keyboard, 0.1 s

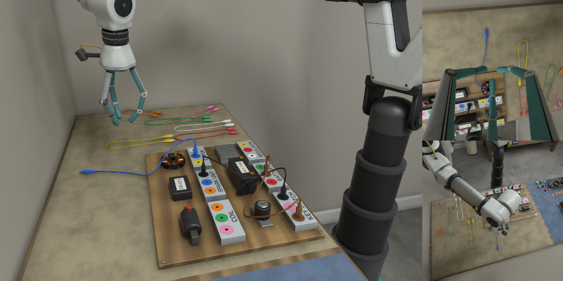R -238 323 790, -8 99 12, 39 -8 92, 29, tips 0 -22 200, 15 9 199, -19 11 200. Base. Camera 474, 0 44 90, 100 0 0

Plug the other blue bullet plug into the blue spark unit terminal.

> a13 f4 s2 q7 x1
